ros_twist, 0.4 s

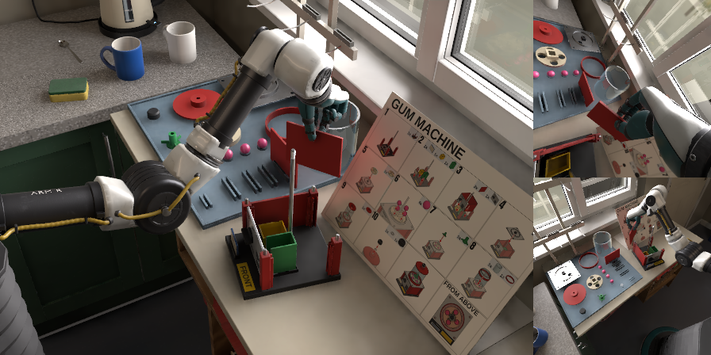R 606 -480 232, -2 -2 -100, 99 14 -3, 0, tips 15 40 124, 21 56 125, 3 54 123, -10 40 66, -21 39 59. Base. Camera -264 -908 969, 64 39 -66, 52 -85 0

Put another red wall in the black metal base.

twist: {linear: {x: -0.161, y: -0.193, z: 0.009}, angular: {x: -0.05, y: -0.10, z: 0.92}}
gripper: {position: 0.000}
thumb: {thumb_x: 0.000, thumb_y: 0.000, thumb_z: 0.000}
index: {index_x: 0.000, index_y: 0.000, index_z: 0.000}
middle: {middle_x: 0.000, middle_y: 0.000, middle_z: 0.000}
ring: {ring_x: 0.000, ring_y: 0.000, ring_z: 0.000}
little: {little_x: 0.000, little_y: 0.000, little_z: 0.000}
cmd_vel: {linear: {x: 0.000, y: 0.000}, angular: {z: 0.000}}
